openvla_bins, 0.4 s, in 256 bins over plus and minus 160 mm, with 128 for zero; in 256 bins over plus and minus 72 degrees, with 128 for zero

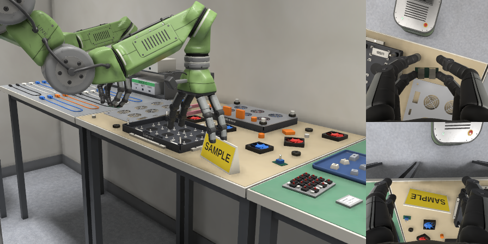R 31 18 972, -1 97 26, -66 -20 72, 126, tips 18 -74 147, 18 74 147, -18 74 147, -18 -74 147. L -248 -72 1394, -17 99 1, -83 -15 55, 32, tips 18 24 147, 18 -24 147, -18 -27 147, -18 26 147. Base. Camera 382, 1 -97 -26

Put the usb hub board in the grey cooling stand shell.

128 128 128 128 128 128 255 128 128 128 128 128 128 128 128 128 128 128 128 177 142 70 129 143 133 66 128 128 128 128 128 128 128 129 128 128 127 128 128 128 128
